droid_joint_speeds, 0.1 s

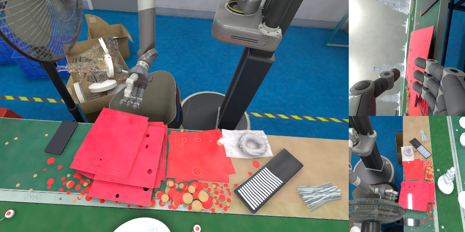R joints -16 72 14 106 -48 -82 -162, 435 489 844, -3 99 -14, 6 -13 -99, 28, tips 0 -27 176, 30 25 178, 0 25 178, -30 25 178. Torso joints 796. Camera 148 969 1450, 10 -60 -80, -97 -25 6

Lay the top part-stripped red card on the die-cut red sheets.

[0.11, 0.59, 0.06, -0.47, -0.10, -0.30, 0.17, 0.81, 0.000, 0.000, 0.000, 0.000, 0.000, 0.000, 0.000, 0.000, 0.000, 0.000, 0.000, 0.000, 0.001]
